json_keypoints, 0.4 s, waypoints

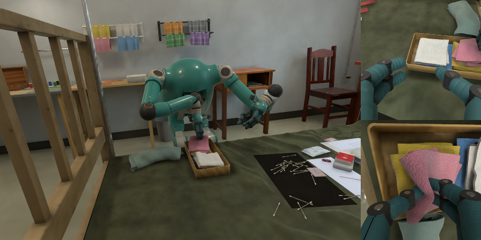R 370 -39 99, 21 0 -98, 98 -5 21, 2, tips 0 -4 144, 12 14 146, -12 15 146. L 577 133 232, 10 -79 -61, -99 -6 -8, 42, tips 0 30 146, 12 -29 147, -12 -29 147. Base. Camera 1448 -365 597, -93 19 -32, 22 97 -6
{"right": {"points": [344.9, -38.7, 216.1, 359.5, -38.6, 96.5, 380.7, -39.6, 101.0], "thumb": [0.0, -4.3, 144.1], "index": [11.5, 14.0, 146.2], "middle": [-11.5, 15.0, 145.9]}, "left": {"points": [564.8, 227.9, 304.7, 546.1, 131.3, 229.4, 607.5, 135.3, 234.3], "thumb": [0.0, 29.7, 145.6], "index": [11.5, -29.3, 146.5], "middle": [-11.5, -29.0, 146.6]}, "base": [0.0, 0.0, 0.000]}

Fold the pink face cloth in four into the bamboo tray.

{"right": {"points": [366.3, -38.8, 256.1, 382.4, -38.9, 136.8, 402.4, -39.7, 141.2], "thumb": [0.0, 4.0, 140.1], "index": [11.5, 7.0, 144.0], "middle": [-11.5, 8.1, 143.4]}, "left": {"points": [564.8, 227.9, 304.7, 546.1, 131.3, 229.4, 607.3, 135.3, 234.2], "thumb": [0.0, 29.8, 145.6], "index": [11.5, -29.1, 146.4], "middle": [-11.5, -29.0, 146.5]}}
